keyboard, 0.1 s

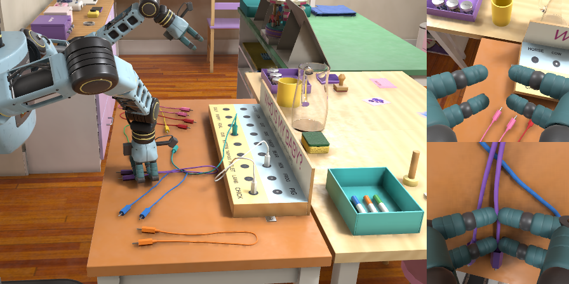R -174 704 1258, -4 99 11, 32 12 -94, 0, tips 19 -8 109, 19 8 107, -19 8 107, -19 -8 108. L -37 459 1768, 73 64 22, 29 0 -96, 18, tips 19 17 109, 19 -17 109, -19 -17 109, -19 17 109. Base. Camera 696, 1 42 91, 100 -2 0

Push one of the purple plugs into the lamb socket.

R> s2 k2 q1 thumb 0 -2 2 index 0 3 2 middle 0 3 2 ring 0 -3 3
